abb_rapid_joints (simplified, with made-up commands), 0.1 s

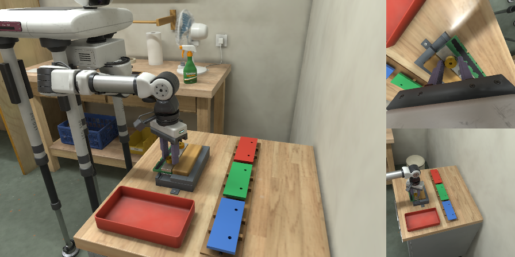R joints 92 109 -87 99 -71 90 123, 624 -329 72, 1 0 -100, -90 43 0, 34. Torso joints 552. Base. Camera 923 -956 522, -30 84 -46, 94 33 -2
MoveAbsJ [92.3,109.0,-86.6,98.8,-70.7,90.0,122.6], v10, fine, tool0;
g_MoveTo 34.4;
Set_torso [552.2];
Set_base [0.0,0.0,0.0];

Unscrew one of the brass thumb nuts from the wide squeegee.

MoveAbsJ [92.3,111.3,-88.7,98.6,-68.7,88.1,145.1], v100, fine, tool0;
g_MoveTo 21.4;
